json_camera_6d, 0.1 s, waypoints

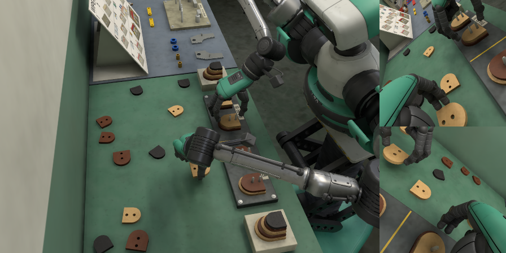R 113 -35 1028, 1 71 70, -98 14 -13, 55, tips 15 9 124, 24 80 126, 6 80 125, -10 42 60, -21 40 55. L 20 99 901, 1 69 72, 22 70 -68, 43, tips 14 -16 125, 24 -74 126, 6 -74 126, -10 -41 60, -21 -41 55. Camera 1624, -1 -70 -71
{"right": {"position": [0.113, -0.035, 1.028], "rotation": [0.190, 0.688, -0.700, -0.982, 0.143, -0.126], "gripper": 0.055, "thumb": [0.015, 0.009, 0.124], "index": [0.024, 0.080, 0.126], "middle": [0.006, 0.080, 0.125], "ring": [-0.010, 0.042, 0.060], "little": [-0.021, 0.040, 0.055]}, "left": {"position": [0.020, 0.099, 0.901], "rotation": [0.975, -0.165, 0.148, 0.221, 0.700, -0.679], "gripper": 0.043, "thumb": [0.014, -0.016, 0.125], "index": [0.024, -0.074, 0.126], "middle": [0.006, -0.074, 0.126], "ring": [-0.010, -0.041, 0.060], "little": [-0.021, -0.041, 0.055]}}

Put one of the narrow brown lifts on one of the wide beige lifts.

{"right": {"position": [0.080, -0.052, 0.994], "rotation": [0.191, 0.690, -0.698, -0.981, 0.144, -0.127], "gripper": 0.060, "thumb": [0.015, 0.010, 0.124], "index": [0.024, 0.084, 0.126], "middle": [0.006, 0.084, 0.125], "ring": [-0.010, 0.042, 0.063], "little": [-0.021, 0.040, 0.058]}, "left": {"position": [0.045, 0.095, 0.886], "rotation": [0.742, -0.481, 0.467, 0.671, 0.530, -0.519], "gripper": 0.029, "thumb": [0.014, -0.022, 0.124], "index": [0.024, -0.071, 0.125], "middle": [0.007, -0.072, 0.125], "ring": [-0.010, -0.041, 0.060], "little": [-0.020, -0.040, 0.055]}}
